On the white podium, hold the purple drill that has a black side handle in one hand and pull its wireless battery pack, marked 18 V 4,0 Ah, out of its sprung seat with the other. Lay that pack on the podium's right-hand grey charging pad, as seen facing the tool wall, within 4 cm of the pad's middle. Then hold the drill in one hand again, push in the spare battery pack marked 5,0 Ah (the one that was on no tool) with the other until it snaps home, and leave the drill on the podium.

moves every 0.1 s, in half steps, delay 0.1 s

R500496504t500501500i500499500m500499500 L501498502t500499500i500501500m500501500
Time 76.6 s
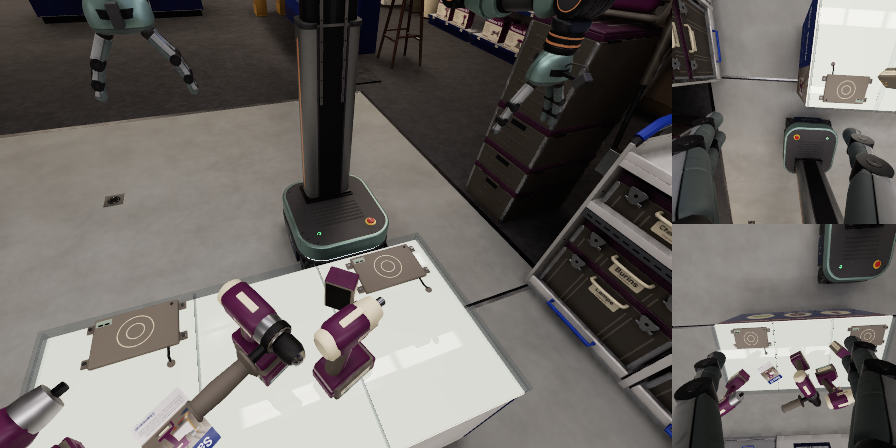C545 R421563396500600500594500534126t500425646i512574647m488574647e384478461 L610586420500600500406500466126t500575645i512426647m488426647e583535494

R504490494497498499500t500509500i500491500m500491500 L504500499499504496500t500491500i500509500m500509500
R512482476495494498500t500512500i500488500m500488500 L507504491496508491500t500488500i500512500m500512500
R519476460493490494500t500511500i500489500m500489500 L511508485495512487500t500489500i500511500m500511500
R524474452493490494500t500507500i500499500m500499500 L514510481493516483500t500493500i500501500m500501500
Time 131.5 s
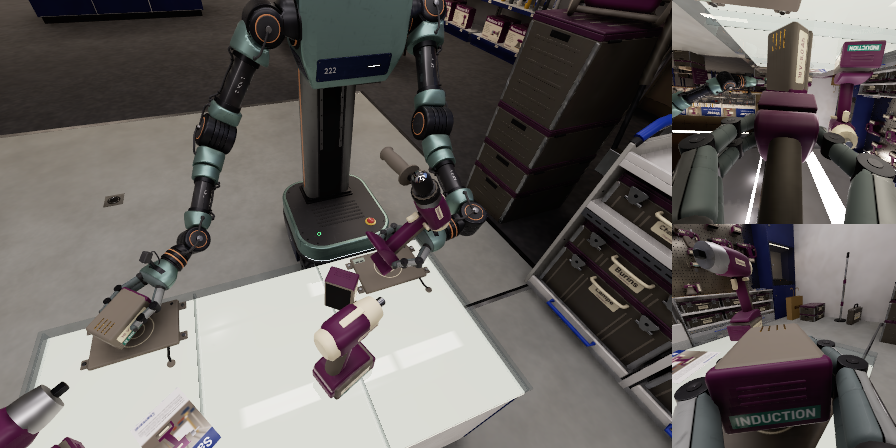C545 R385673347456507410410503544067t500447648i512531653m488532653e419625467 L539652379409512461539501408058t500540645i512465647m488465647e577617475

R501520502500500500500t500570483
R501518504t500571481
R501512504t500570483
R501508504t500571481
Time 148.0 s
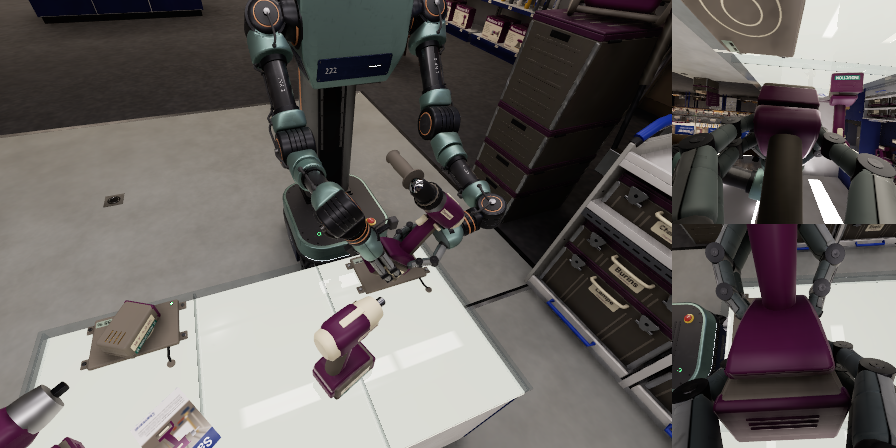C545 R536657376550584519535501406068t500456645i512541646m488542647e479617440 L550655382410531469534503406058t500540645i512465646m488465647e582616476

R481472497
R481472497
R486476497
hold
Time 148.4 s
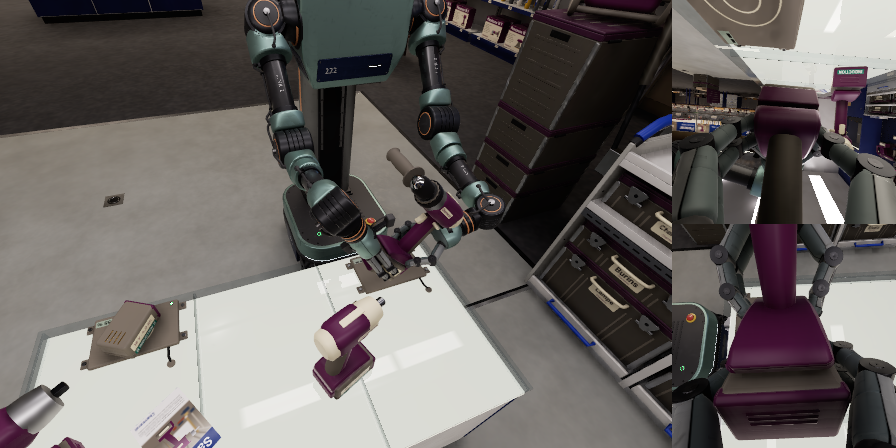C545 R534655376550584519535501406068t500457645i512542647m488542647e478617439 L548654382409529469533503406058t500540645i512465646m488465647e581616475

R490480497
hold
R491482499
R499496503
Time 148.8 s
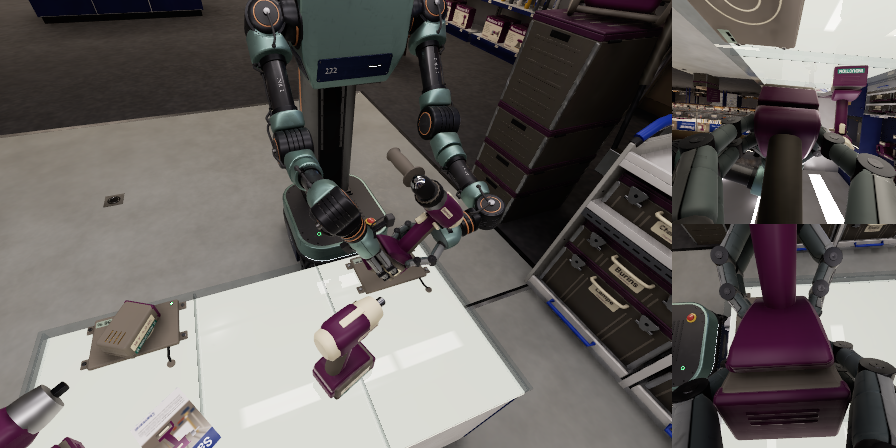C545 R534654376550584519535501406068t500457645i512542647m488542647e478617439 L548653382409528469533503406058t500540645i512465646m488465647e582616475

R509512507t500520497i500483498m500482498
R509510505t500507500i500494500m500494500
Rt500499500i500501500m500501500
Rt500498500i500502500m500502500
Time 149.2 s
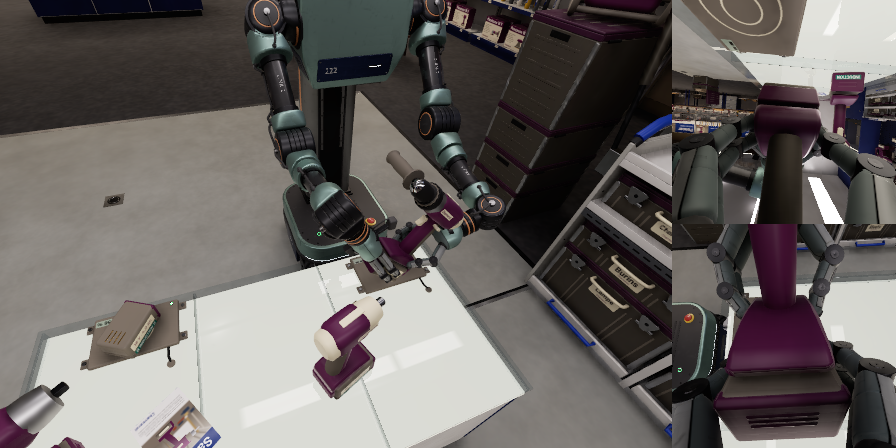C545 R536657376550584519535501406070t500456646i512542647m488542647e479618440 L550656383410530469534503406058t500540645i512465646m488465647e582616475

Rt500497500i500503500m500503500
Rt500496500i500504500m500504500
Rt500488500i500512500m500511500
Ri500512500m500512500
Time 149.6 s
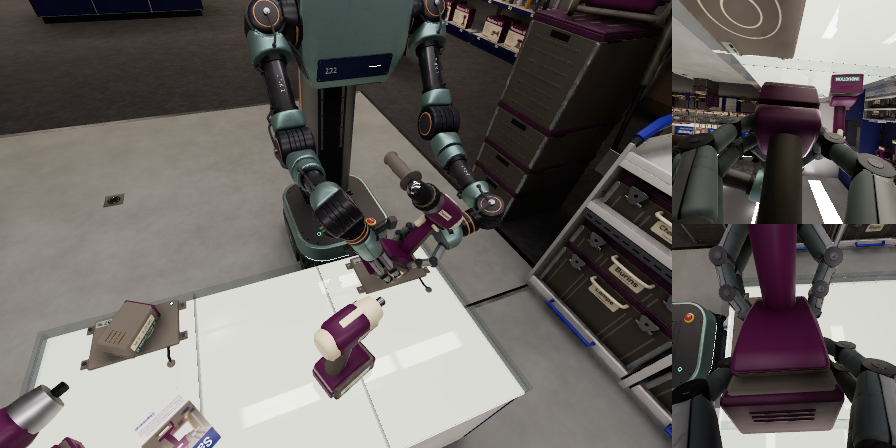C545 R536657376550584519535501406081t500450646i512547647m488548647e479617440 L550656382411532469534503406058t500540645i512465646m488465647e582616475

hold
hold
hold
R500496504
Rm500500499
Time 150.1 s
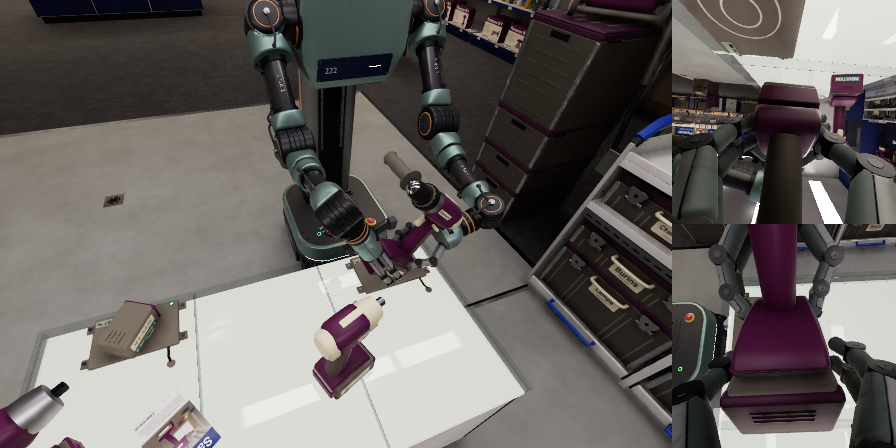C545 R536657376550584520535501406098t500442646i512556647m488557647e479617439 L550656382411532469534503406058t500540645i512465646m488465647e582616475

hold
hold
hold
R484474498
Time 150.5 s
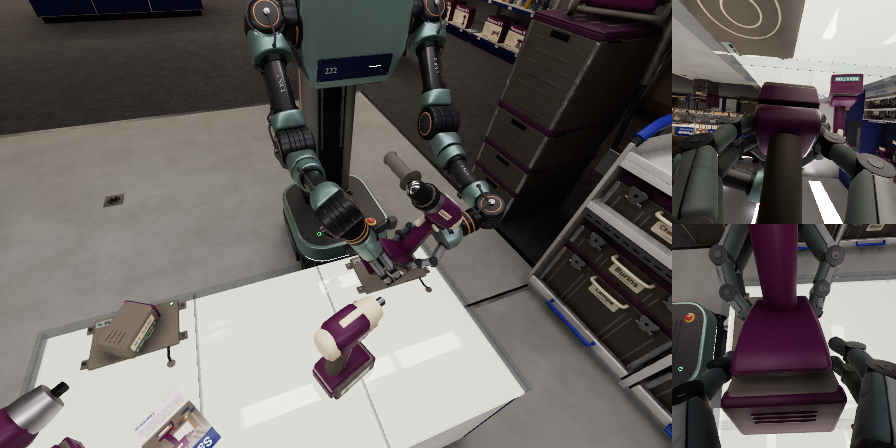C545 R536657376550584520535501406098t500442646i512556647m488557646e479617440 L550656382411532469534503406058t500540645i512465646m488465647e582616475

R471448492
R459430488
R457422485
R467414470497500503500
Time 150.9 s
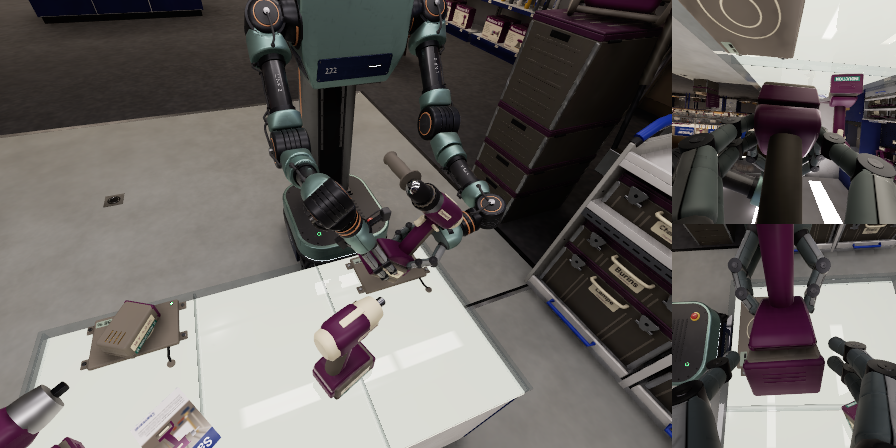C545 R528645374550584519535500406098t500442646i512556647m488557646e474615436 L550656382411532469534503406058t500540645i512465646m488465647e582616475

R486408458495500504500
R508406450492502507500
R526406447490502513500
R542402453489500515500
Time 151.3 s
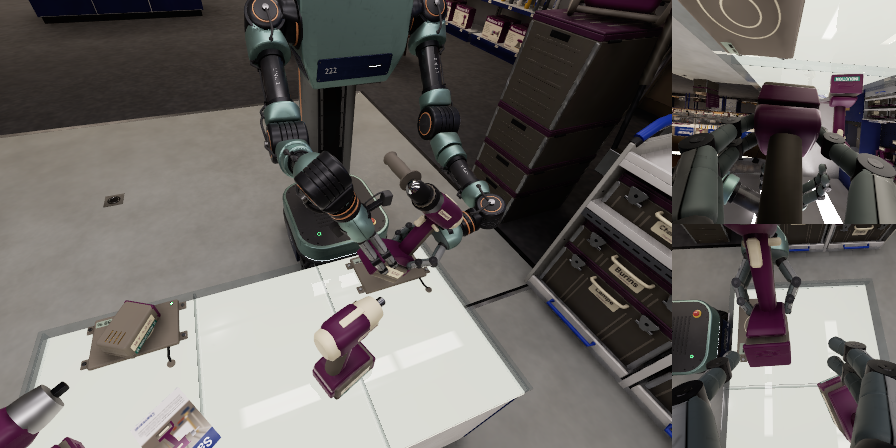C545 R529627363546588515534498406098t500442646i512556647m488557646e478602426 L550656382411532469534503406058t500540645i512465646m488465647e582616475

R549402466488500518500
R551398478487500520500
R554394489488500524500
R555394502487500527500
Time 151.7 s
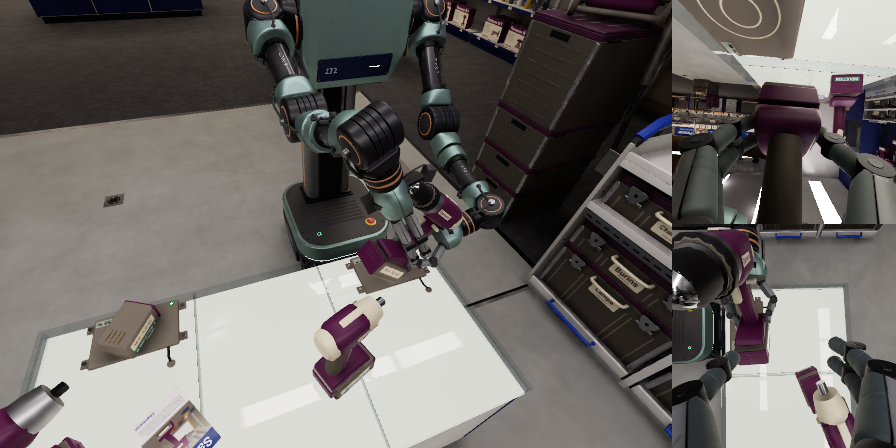C545 R539607357533594508535496406098t500442646i512556647m488557646e490581421 L550656382411532469534503406058t500540645i512465646m488465647e582616475

R557398514487500527500t500504500i500497500m500496500
R557410529489500526500t500506501m500495501
R554424543491500525500t500503500m500496500
R544448551494500522500t500503500i500495500m500495500
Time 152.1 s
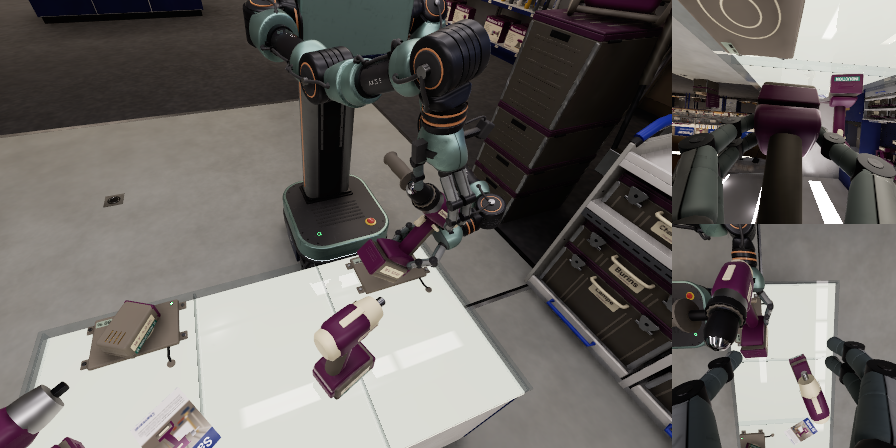C545 R551589361514599501536495407091t500446646i512554647m488553647e502560424 L550656382411532469534503406058t500540645i512465646m488465647e582616475

R533468551497500519500
R524480549500500517500t500502500i500496500
R518484545501500514500t500502500
R507490529501500508500t500499500m500499500
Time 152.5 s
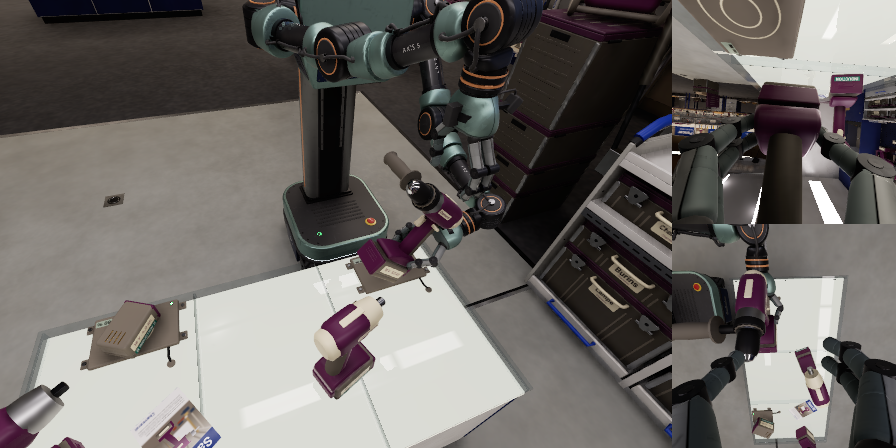C545 R557584370502600500537499407085t500448646i512550647m488550646e509553429 L550656382411532469534503406058t500540645i512465646m488465647e582616475

Rt500506500i500494500m500493500
Rt500502500i500499500m500499500
Rt500505500i500497500m500497500
R497496508t500499500i500502500m500503500
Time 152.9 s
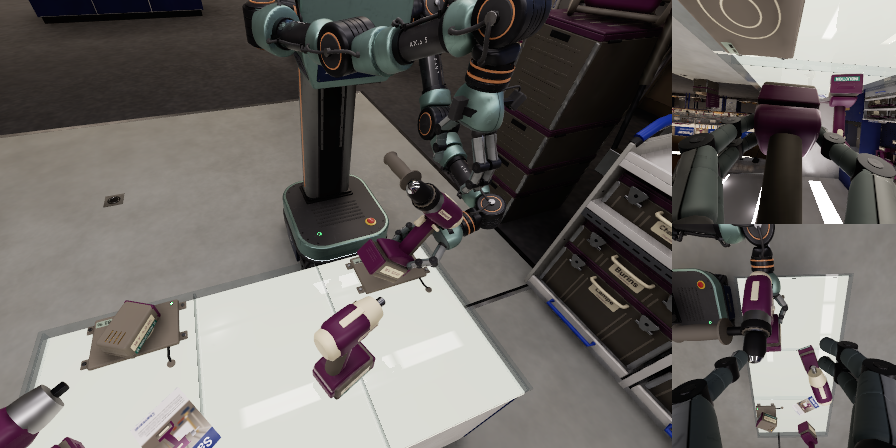C545 R557584370500600500537500407079t500451646i512547647m488546646e509553429 L550656382411532469534503406058t500540645i512465646m488465647e582616475

hold
L497482499
L493472494499500503500
L489458483
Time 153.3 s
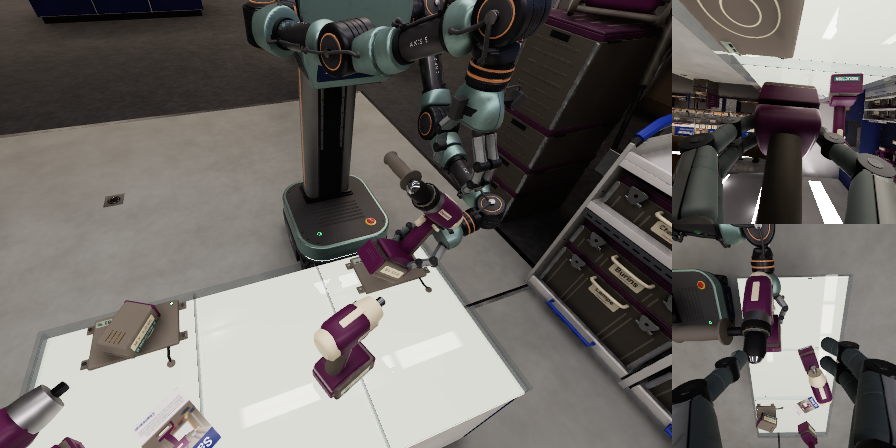C545 R557584371500600500537500407081t500450646i512548647m488549646e509553429 L549655382411532469534503406058t500540645i512465646m488465647e582616475

L483446474498500505500
L481436469498500505500
L480432467498500507500
L481432469498500507500
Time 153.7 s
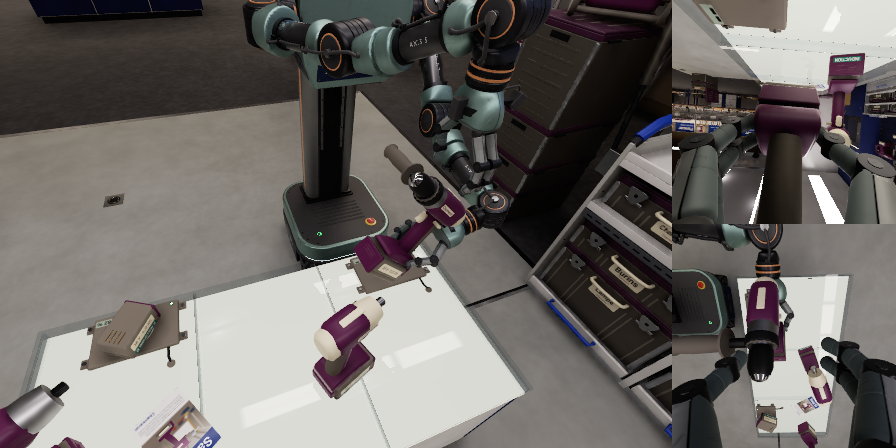C545 R557584371500600500537500407082t500450646i512548647m488549646e509553429 L546646376409529469533503406058t500540645i512465646m488465647e581611471

L481432469498498507500
L483434472498498505500
L485432474
R496500506 L490430480499500503500
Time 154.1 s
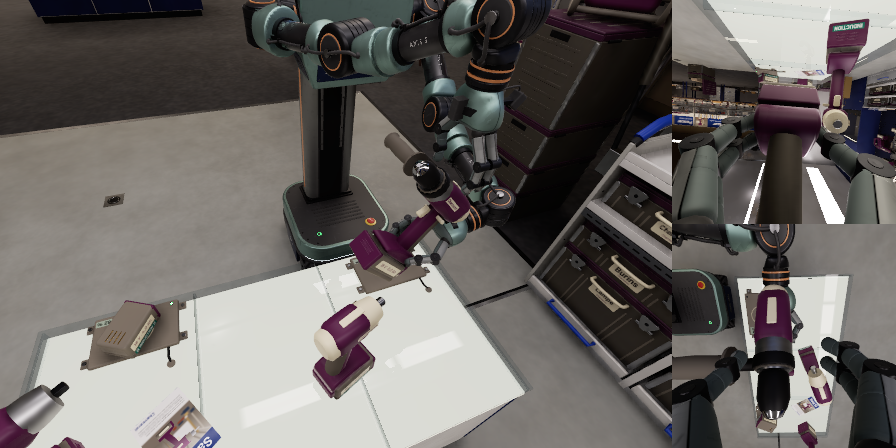C545 R557584371500600500537500407082t500450646i512548647m488549646e509553429 L542634368408524468534503406058t500540645i512465646m488465647e580603464

R496506506 L497430486
R498510505 L501434491499500498500
R498512505 L502434493
R498512505t500503500i500499500m500498500 L500440494
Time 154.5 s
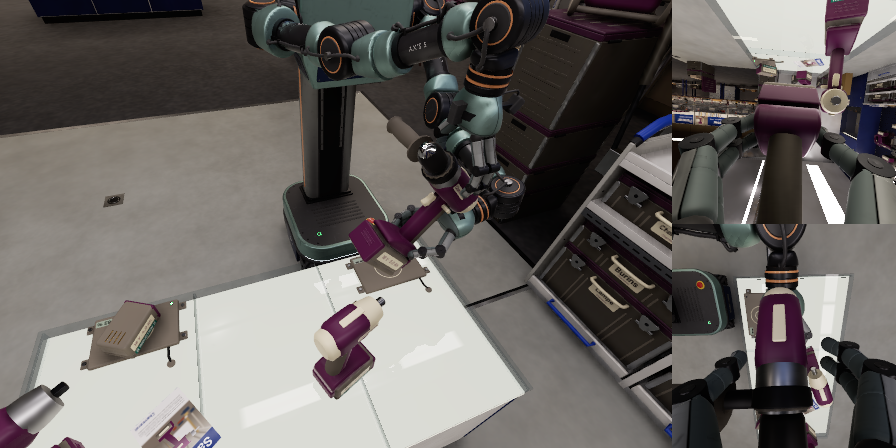C545 R557586370500600500537500407082t500450646i512548647m488549646e509554429 L542624365408524468534503406058t500540645i512465646m488465647e580600463

R496512506t500508500i500495500m500494500 L500450496
R496508506t500503500i500498500m500498500 L500466500
Rt500507500i500494500m500494500
Rt500498500i500501500m500501500 L500484504
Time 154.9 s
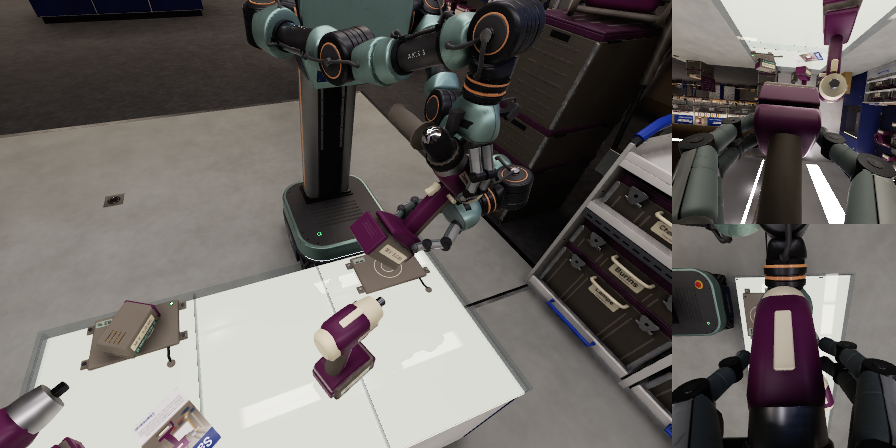C545 R557589370500600500537500407074t500455646i512546647m488545646e509557429 L542618364409524468534503406058t500540645i512465646m488465647e580598462

Rt500500499i500496500m500500501
Rt500504500i500495500m500501500
Rt500504500i500495500 L500486506502500499500
Rt500505500i500495500
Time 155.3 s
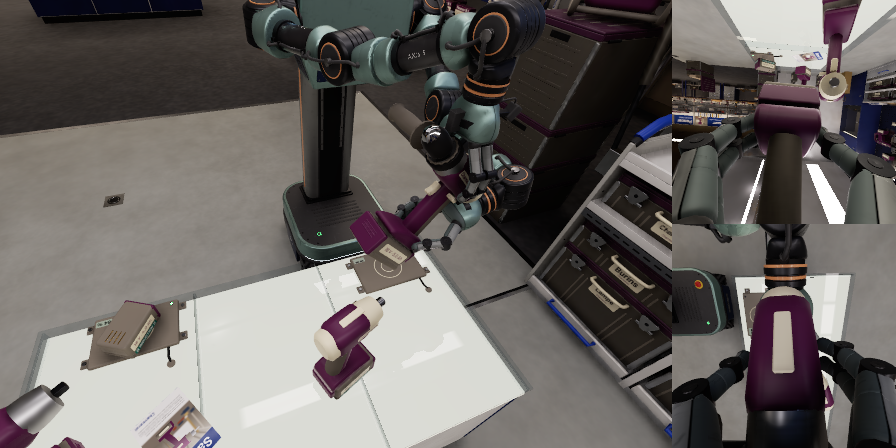C545 R557589370500600500537500407068t500458646i512541647m488545647e509557429 L542617364409524468534503406058t500540645i512465646m488465647e580598462

Rt500505500i500495500
Rt500505500i500495500m500501500 L500488504
Rt500505500i500495500
Rt500505500i500495500
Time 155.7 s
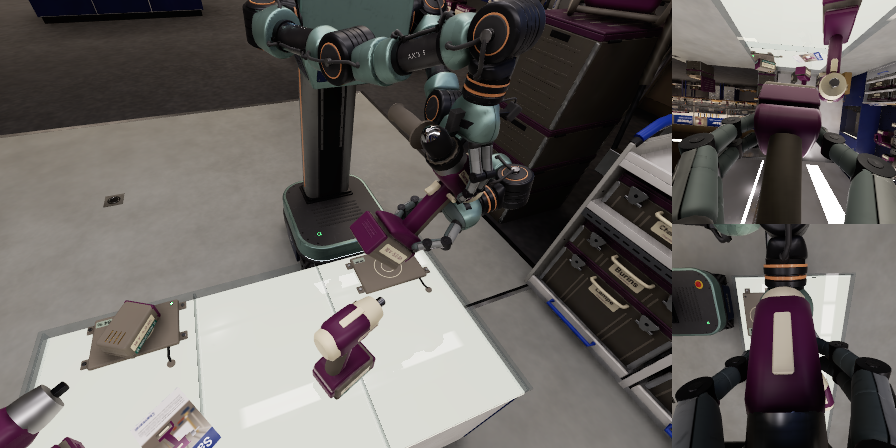C545 R557589370500600500537500407060t500463646i512536647m488545647e509557429 L542617364409525468534503406058t500540645i512465646m488465647e580598461

Rt500505500i500495500
Rt500505500i500499500
Rt500501500i500499500m500499500
Rt500510498i500491499m500491500
Rt500520494i500483496m500483498
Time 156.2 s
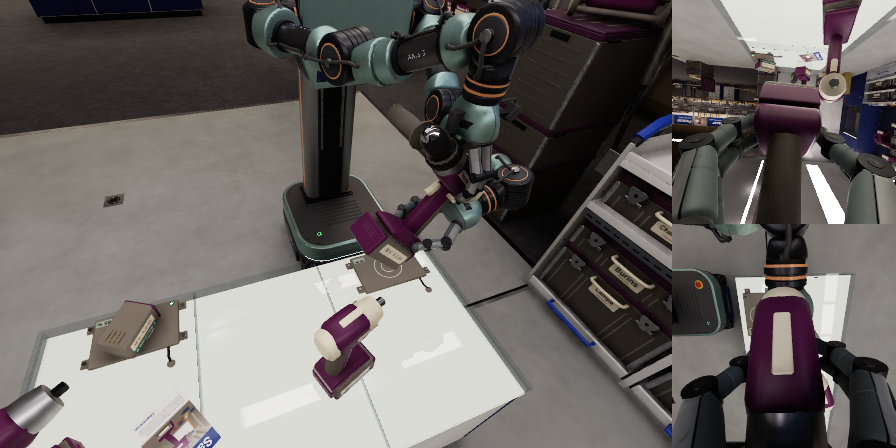C545 R557589370500600500537500407056t500467646i512535647m488545647e509557429 L542617364409525468534503406058t500540645i512465646m488465647e580598461

Rt500527491i500478494m500479497
Ri500477494m500487498
Rt500528490i500473493m500490499
hold
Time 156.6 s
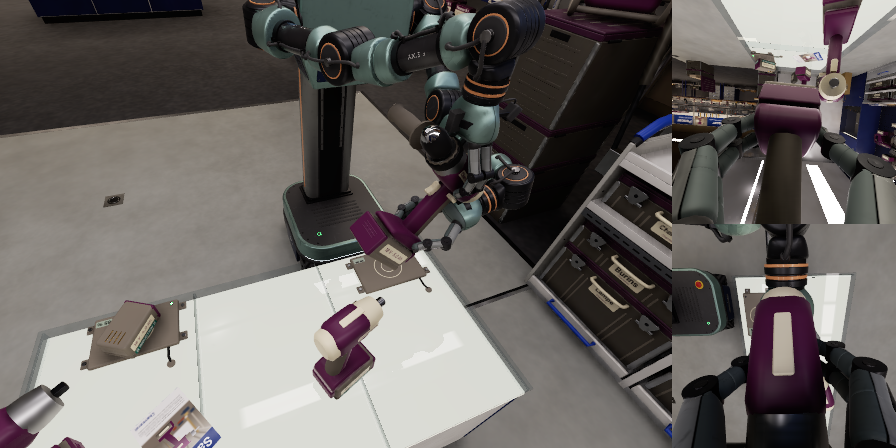C545 R557589370500600500537500407048t500469645i512534647m488534646e509557429 L542617364409525468534503406058t500540645i512465646m488465647e580598461

Rt500528490
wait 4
R495496509
hold
hold
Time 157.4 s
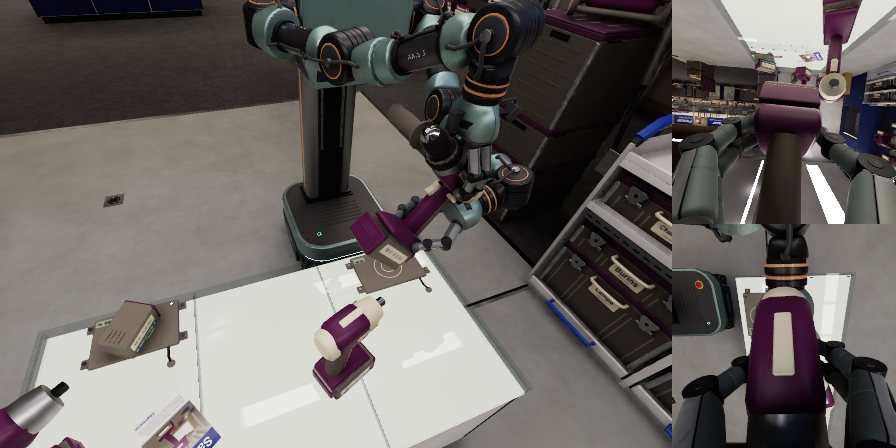C545 R557589370500600500536500407048t500469645i512534647m488534646e510558429 L542617364409525468534503406058t500540645i512465646m488465647e580598461

hold
L511494511506500487500
L524500516509500475500
L533502517512500470500
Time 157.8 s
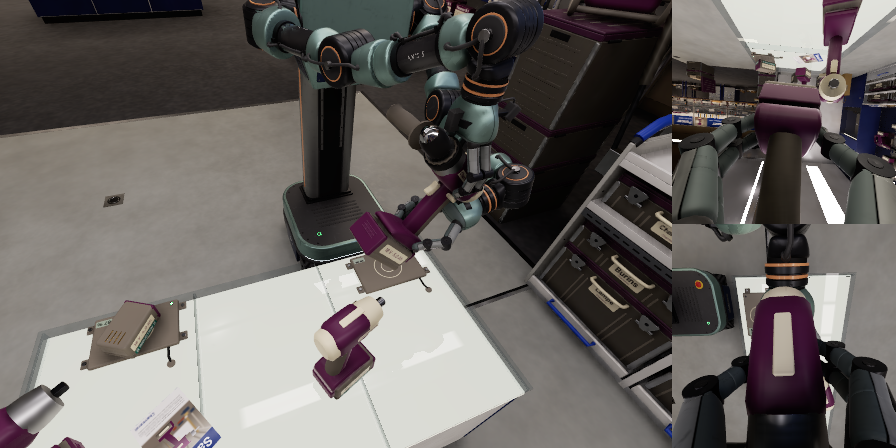C545 R557589370500600500537500407048t500470645i512534647m488535646e510558429 L542618364409528468534503406058t500540645i512465646m488465647e580598461

L533500517513500467500
L533496517511500468500
L533494517510500466500
R497496508 L534490516510500466500
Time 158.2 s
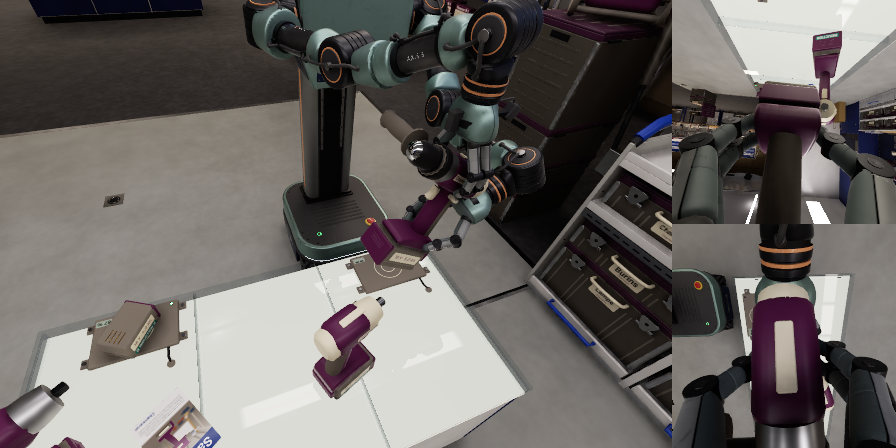C545 R557589370501600500537499407048t500470645i512534647m488535646e509559429 L550621367419552473535505406058t500540645i512465646m488465647e580598461

R497494508 L534488516511500468500
L534486516511500468500
L533484517511500468500
L530482516511500468500
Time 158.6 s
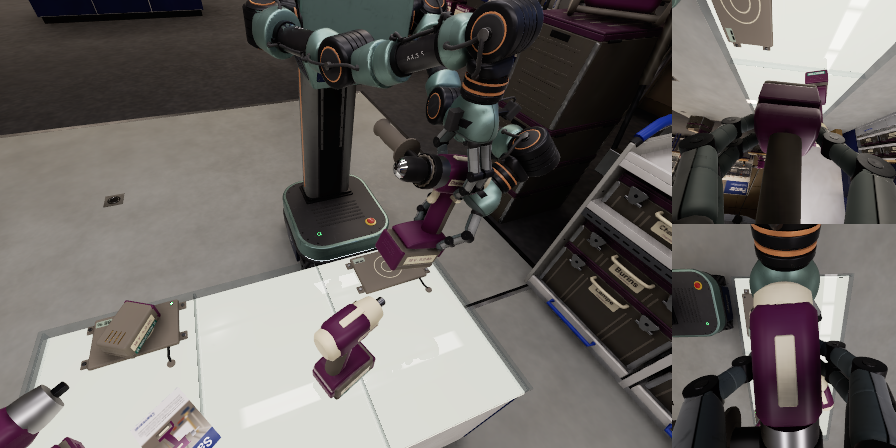C545 R557589370501600500536499407048t500470645i512534647m488535646e509558429 L557622370432570477536505407058t500540645i512465646m488465647e580595460

Rm500488498 L530478516509500468500
L531480518511500468500
R499492509 L528478517509500468500
L516482513506500478500
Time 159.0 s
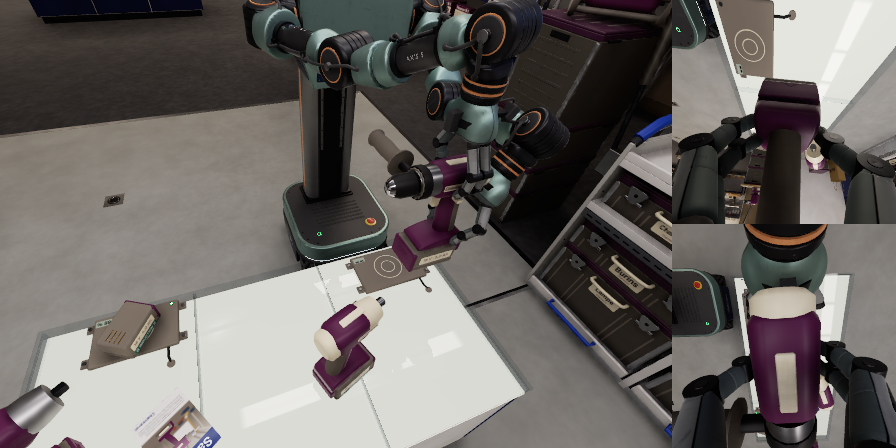C545 R557589370501600500536499407048t500470645i512534647m488535647e509559429 L564621372449585484538505408055t500539645i512465647m488469646e579591458

L500496506499500492500t500480496i500515497m500514497
Lt500493499i500505499m500505499
Lt500501500i500499500m500499500
Lt500502500i500498500m500498500
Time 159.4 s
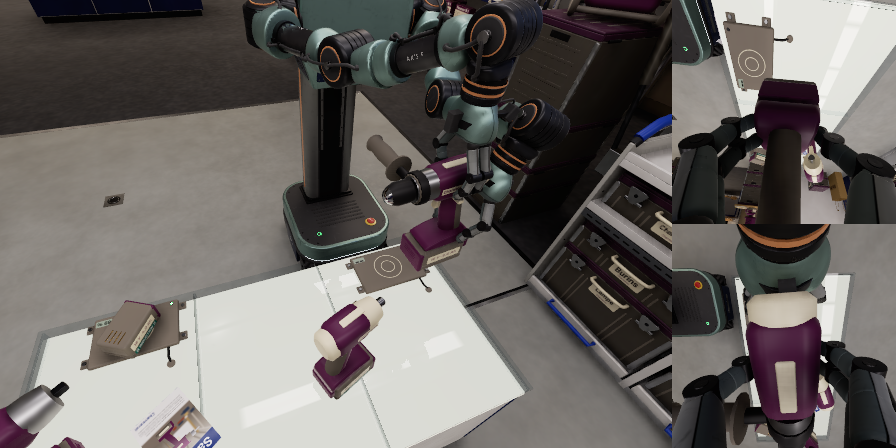C545 R557589370501600500536500407048t500470645i512534647m488535647e509558429 L566621373457589486539504408057t500540645i512463647m488469646e577590457

L498496505t500504500i500497500m500496500
Lt500505500i500497500m500495500
Ri500475493m500484496 Lt500511500i500489500m500484500
Lt500513500i500485500m500481500
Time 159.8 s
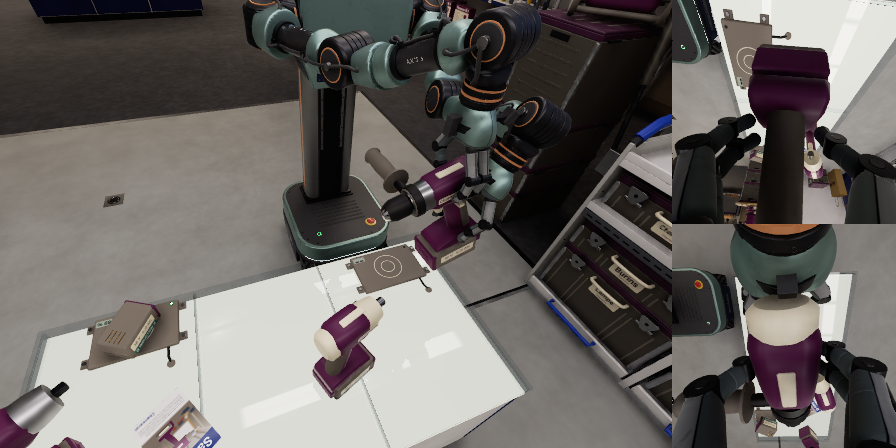C545 R557591370500600501536501407048t500471645i512534647m488536647e510559429 L566619373456588485538503408064t500544645i512460647m488465646e577590458

Lt500510500m500483500
Lt500505500
Lm500496500
hold
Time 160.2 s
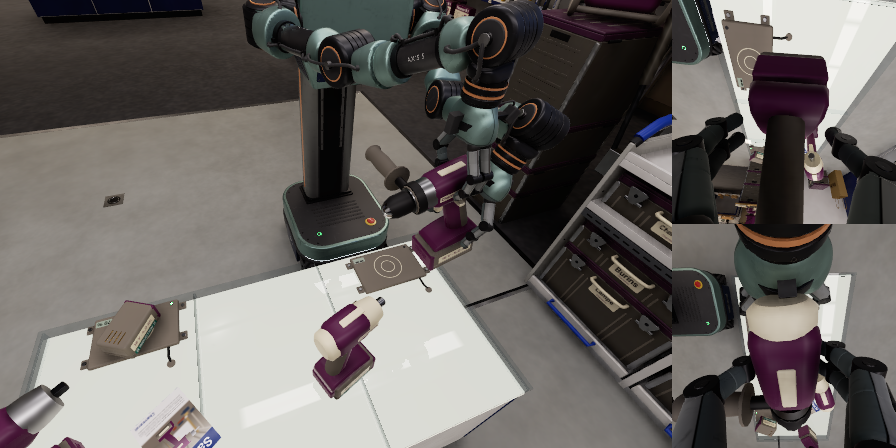C545 R557590370500600500537500407048t500470645i512534647m488535646e510558429 L566620373456589485538504408091t500555645i512447647m488447646e577591458

hold
hold
hold
hold
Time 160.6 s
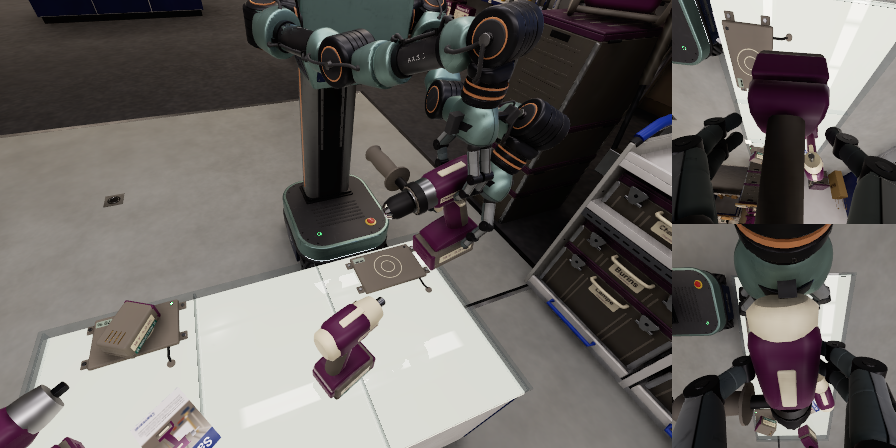C545 R557590370500600500537500407048t500470645i512534647m488535646e510558429 L566620373456589486538504408092t500555645i512446647m488446646e577591458

hold
hold
L497498508
hold
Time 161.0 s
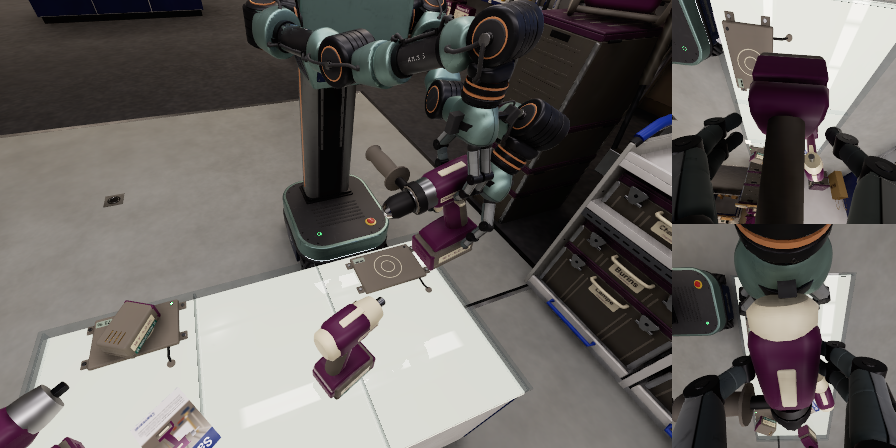C545 R557590370500600500537500407048t500470645i512534647m488535646e510558429 L566621373457589486538504408092t500555645i512446647m488446646e577591458

hold
hold
R491490504500494500500 L518496512t500504500i500496500m500496500
R487496499499490498500 L539496521
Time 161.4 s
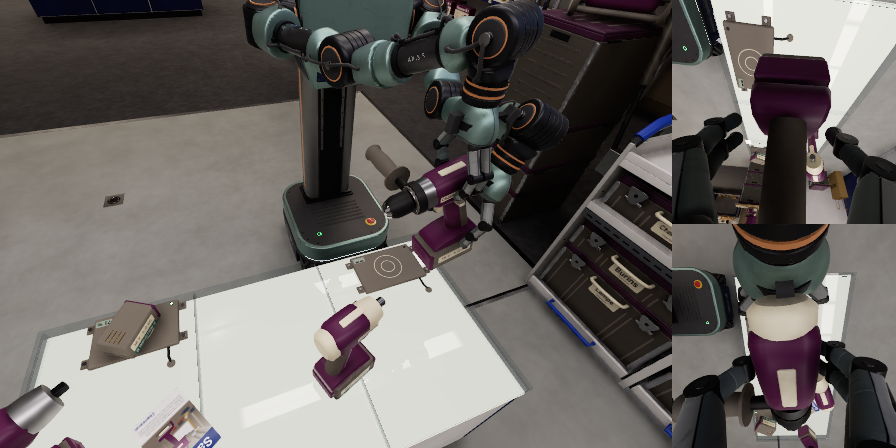C545 R557590370500600500537500407048t500470645i512534647m488535646e510558429 L566621374456589486538504408092t500555645i512446647m488446646e577591458

R483500494499486498500 L553496526
R482502492501484497500 L556496527
R476504488501478497500 L548496524
R471506488501474497500 L539496521
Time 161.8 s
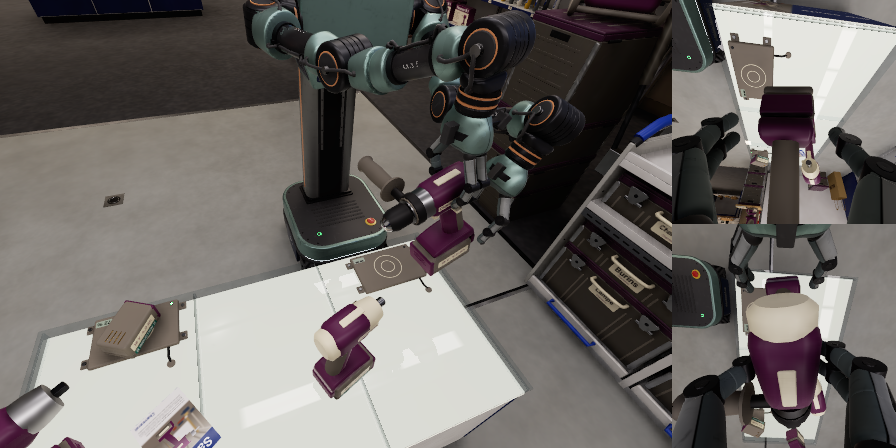C545 R555593367501600500547500411048t500470645i512534647m488535646e508560428 L577621378457589486538504408099t500559645i512443647m488443646e582594460

R466510484501470497500 L526496516
R461512483501466497500 L517496510
R457510483501464497500 L507496508
R455508483501464497500
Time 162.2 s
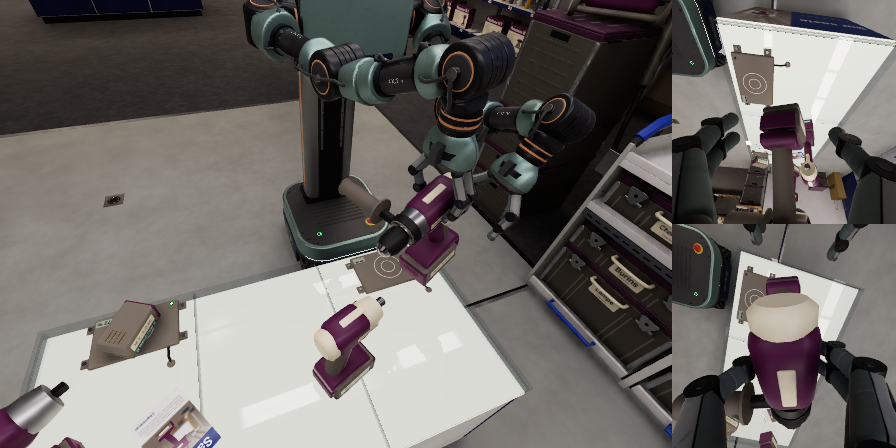C545 R547599362503600502567499426048t500470645i512534647m488535646e504565425 L582621380457589486538504408099t500559645i512443647m488443646e586596461

R450506483504464499500
R451504485504464499500
R447502486504462499500
R445502487502462499500
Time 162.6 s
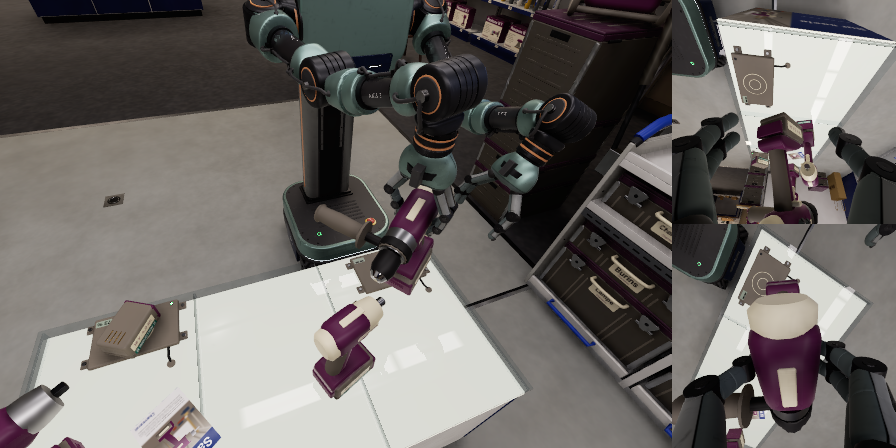C545 R538603357503600505584500447048t500470645i512534647m488535646e498567422 L582621380457589486538504408099t500559645i512443647m488443646e586596461

R441498487503464501500
R435494487504464500500
R423488485505462502500
R416488484506462504500
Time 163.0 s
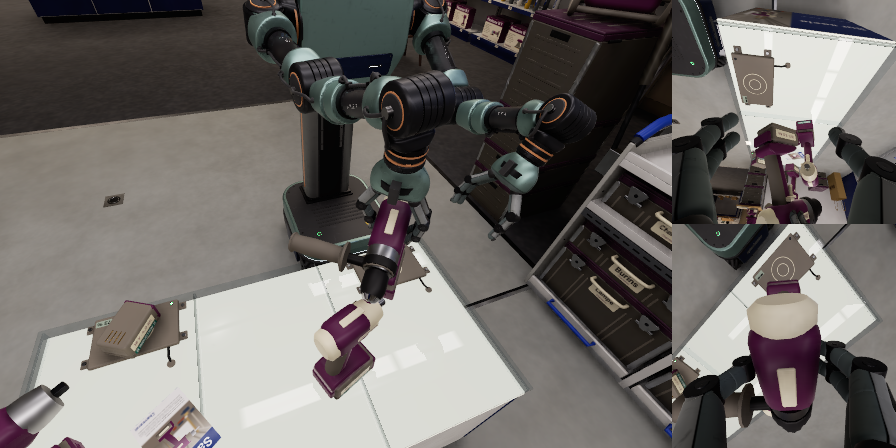C545 R527605353502600508594501467048t500470645i512534647m488535646e494568420 L582621380457589486538504408099t500559645i512443647m488443646e586596461

R409486478501464504500
R408486474498466501500
R406488468494466500500
R405488462490464497500
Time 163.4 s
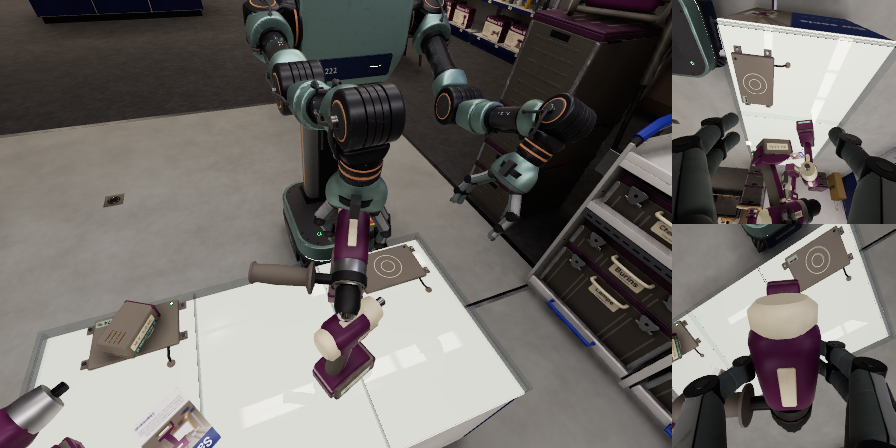C545 R506606346498600507600502495048t500470645i512534647m488535646e483568415 L582621380457589486538504408099t500559645i512443647m488443646e586596461

R406492464490464497500
R406496468490466496500
R410502473490466497500
R411508477488464498500
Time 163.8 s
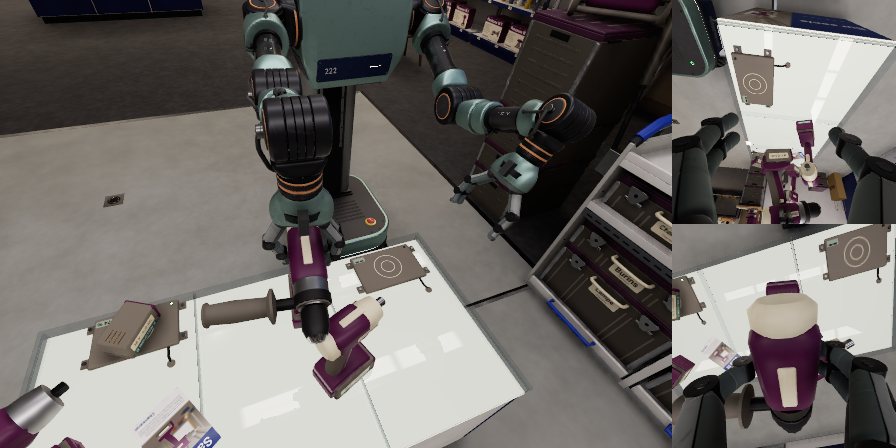C545 R489608338500600501599500517048t500470645i512534647m488535646e475570413 L582621380457589486538504408099t500559645i512443647m488443646e586596461

R416516484488464498500
R422520488490464497500
R432522490490464496500
R442522495490466496500
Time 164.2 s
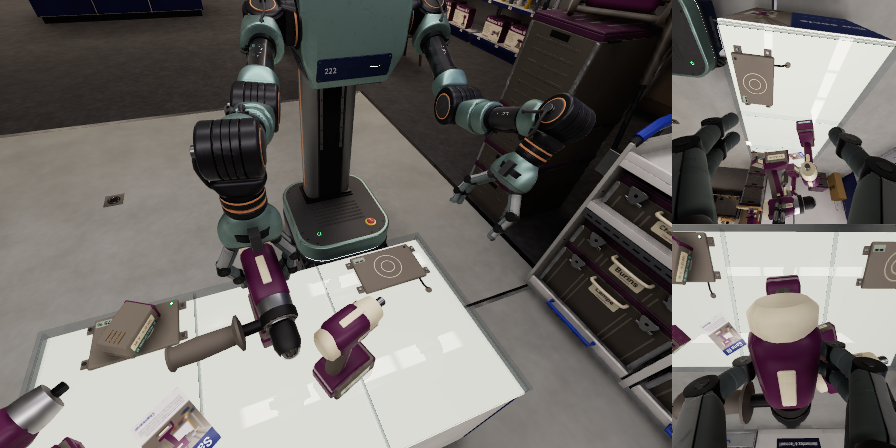C545 R471616332504600494590499544048t500470645i512534647m488535646e461578413 L582621380457589486538504408099t500559645i512443647m488443646e586596461

R460520501490470497500
R472516505492472497500
R484510504492480497500
R490510506495486498500
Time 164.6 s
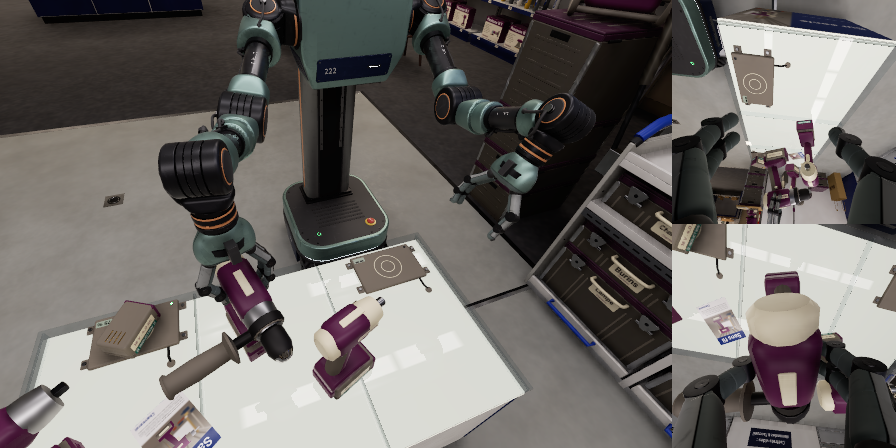C545 R464623332508599490579499561048t500470645i512534647m488535646e455585415 L582621380457589486538504408099t500559645i512443647m488443646e586596461

R496514506
R498516507
R500506506
R501490504
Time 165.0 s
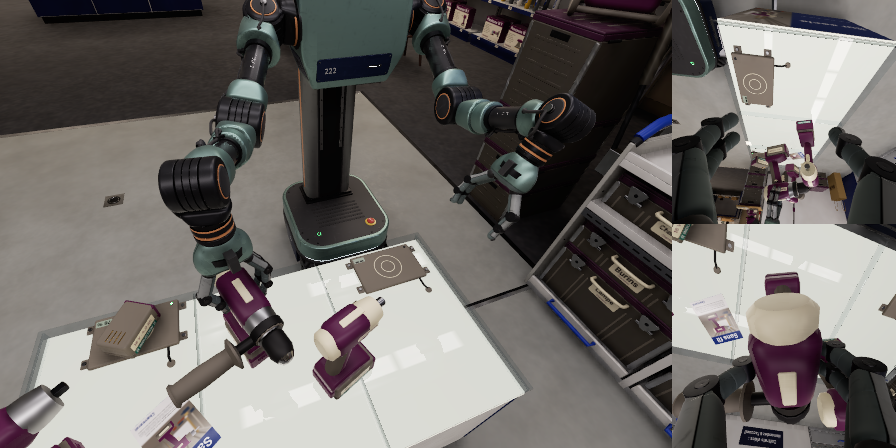C545 R463628332509599490577499563048t500470645i512534647m488535646e454588416 L582621380457589486538504408099t500559645i512443647m488443646e587596461

hold
hold
hold
hold
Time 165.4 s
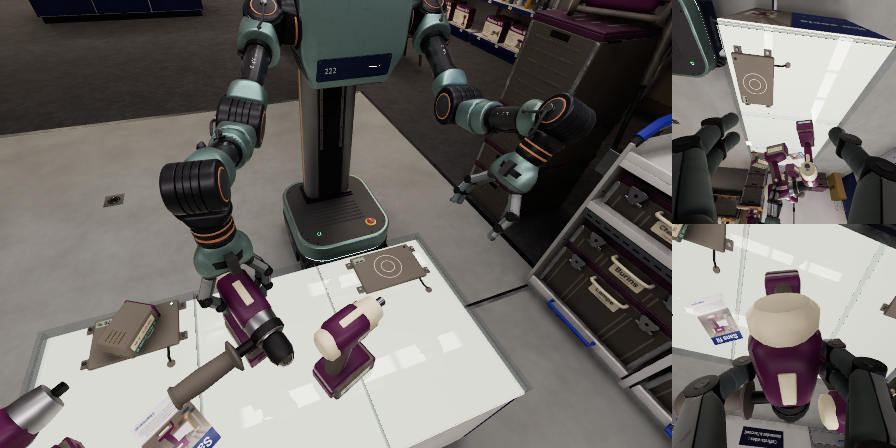C545 R463629331509599490578500563048t500470645i512534647m488535646e454588416 L582621380457589486538504408099t500559645i512443647m488443646e586596461

hold
L502494506
hold
L504496505
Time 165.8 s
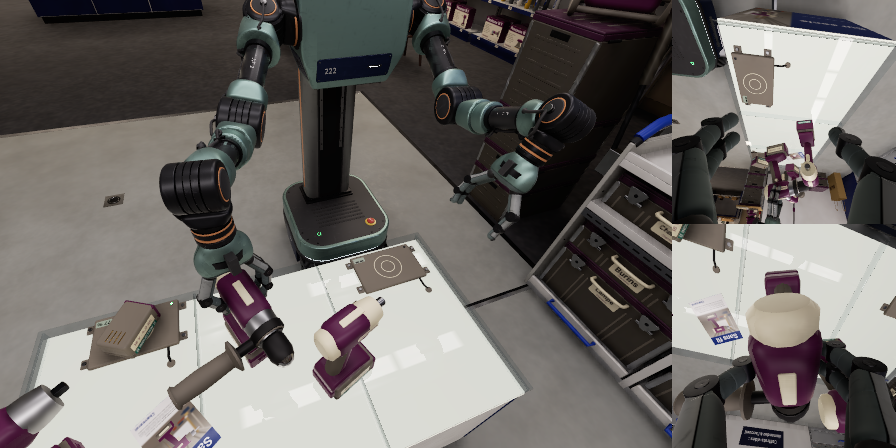C545 R463629331509599490578500563048t500470645i512534647m488535646e454588416 L582621380457589486538504408099t500559645i512443647m488443646e586596461

hold
L502496506
R506488500497500499500
R513498489495500498500
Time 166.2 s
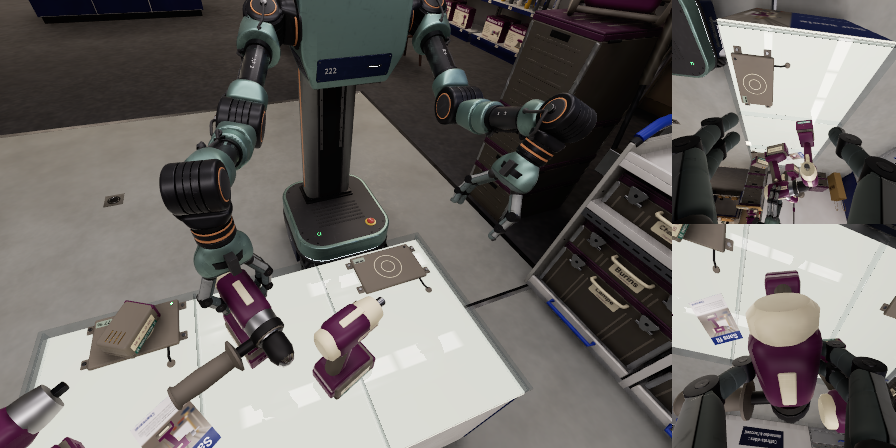C545 R463629331509599490578500563048t500470645i512534647m488535646e454588416 L582621380457589486538504408099t500559645i512443647m488443646e587595461

R521506481492500497500
R521508481492500497500
R515504488494500496500
R507500495
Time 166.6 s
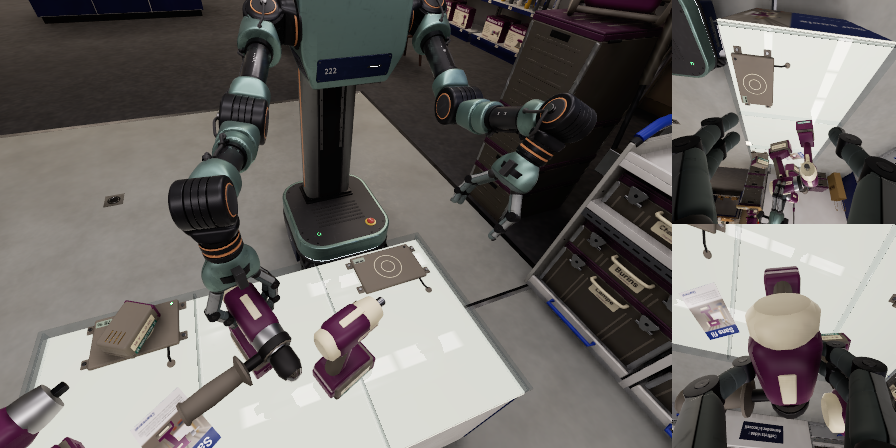C545 R467634327511598487578500563048t500470645i512534647m488535646e456585415 L582621380457589486538504408099t500559645i512443647m488443646e587595461

R498496507
R489502521
R482506526
R479508528
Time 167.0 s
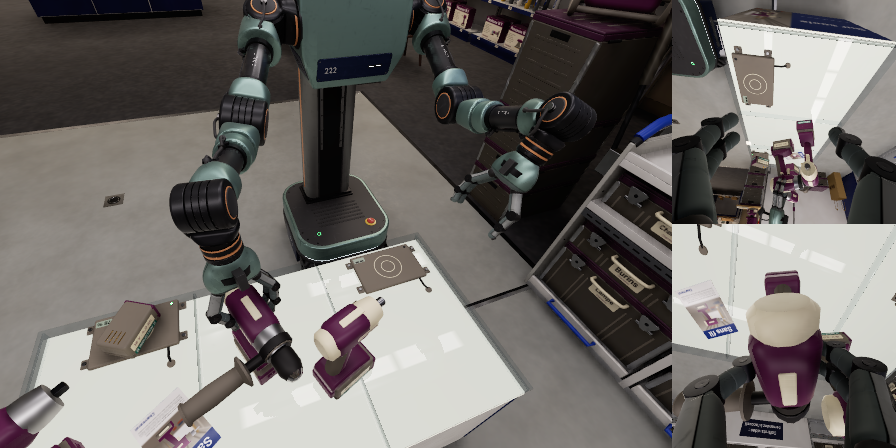C545 R466635328512598485577500563047t500471645i512535647m488535646e456587416 L582620381457589486538504408099t500559645i512443647m488443646e587595461

R478508526
R479510528
R485508523
R490506517
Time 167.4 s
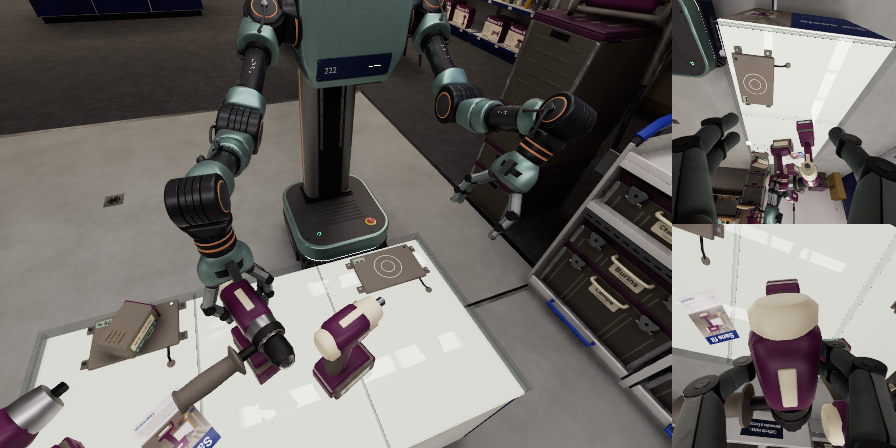C545 R463637332513598484577500563047t500471645i512535647m488536646e451594419 L582620381457589486538504408099t500559645i512443647m488443646e587595461

R492506512
hold
hold
R497500508
R498496507t500520494i500480496m500488499
